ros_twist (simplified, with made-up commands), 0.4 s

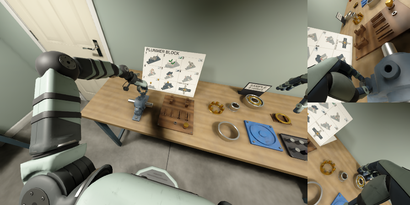R 450 -356 343, 0 0 -100, 100 0 0, 81, tips 13 -10 103, 18 89 104, 3 90 105, -11 90 102. L 581 207 87, -1 -1 -100, -45 90 0, 6, tips 14 -27 104, 14 -53 105, 6 -37 54, -8 -34 49. Base. Head 14 52. Camera 129 18 598, 60 15 -79, 25 -97 0

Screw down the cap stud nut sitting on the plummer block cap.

right_twist: {linear: {x: -0.001, y: 0.000, z: 0.000}, angular: {x: 0.00, y: 0.00, z: 0.00}}
right_gripper: {position: 0.081}
right_thumb: {thumb_x: 0.000, thumb_y: 0.000, thumb_z: 0.000}
right_index: {index_x: 0.000, index_y: 0.000, index_z: 0.000}
right_middle: {middle_x: 0.000, middle_y: 0.000, middle_z: 0.000}
right_ring: {ring_x: 0.000, ring_y: 0.000, ring_z: 0.000}
left_twist: {linear: {x: 0.001, y: -0.003, z: -0.002}, angular: {x: 0.00, y: 0.02, z: 1.06}}
left_gripper: {position: 0.008}
left_thumb: {thumb_x: 0.001, thumb_y: 0.009, thumb_z: 0.000}
left_index: {index_x: -0.001, index_y: -0.010, index_z: 0.000}
left_middle: {middle_x: 0.000, middle_y: 0.000, middle_z: 0.000}
left_ring: {ring_x: 0.000, ring_y: 0.000, ring_z: 0.000}
cmd_vel: {linear: {x: 0.000, y: 0.000}, angular: {z: 0.000}}
head: {pan: 0.00, tilt: 0.00}
